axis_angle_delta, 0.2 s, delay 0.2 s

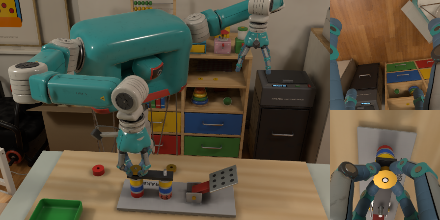R 563 -267 105, 0 0 -100, -25 97 0, 22, tips 0 -17 123, 17 0 122, 0 18 122, -18 0 122. L 353 322 182, 0 0 -100, 0 -100 0, 126, tips 0 73 123, 73 0 123, 0 -73 123, -73 0 123. Camera 1215 -562 684, -75 44 -50, 52 86 -2

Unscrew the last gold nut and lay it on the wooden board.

right position: 0.0 0.1 0.1; rotation: 0.01 0.00 1.00 48.2; gripper: 0.7; thumb: 0.0 1.3 -0.6; index: -1.9 -0.1 -0.9; middle: 0.1 -1.7 -0.8; ring: 1.6 -0.1 -0.8
left position: 0.0 0.0 0.0
